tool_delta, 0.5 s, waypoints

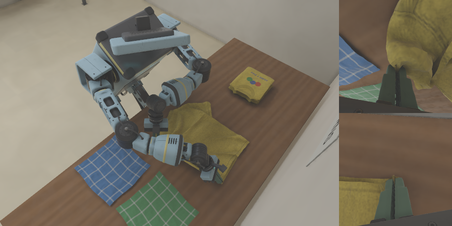R 269 1076 445, 55 81 -20, -35 0 -94, 2. L -26 1048 624, 1 91 -42, 100 1 4, 4. Base. Camera 1903, 3 79 61, 100 -4 0

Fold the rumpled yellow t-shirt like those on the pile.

R515478496500501500499 L521547447500500500496
